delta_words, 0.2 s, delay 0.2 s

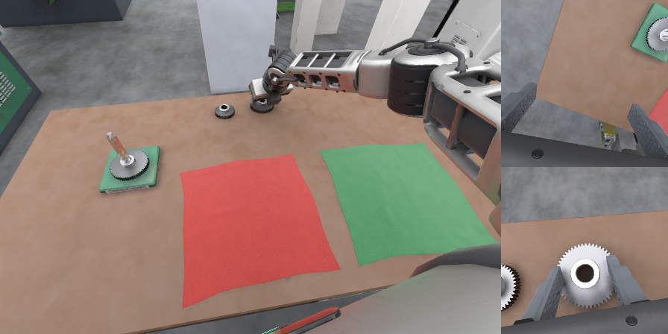R 38 452 626, -19 80 56, 95 0 32, 53. L -462 180 187, 0 100 0, 95 0 32, 110. Base. Head -19 52. Camera 1332, 0 79 61, 100 0 0

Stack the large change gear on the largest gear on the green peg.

R left 1 up 3 near 1 close 52 B500500500 E500500
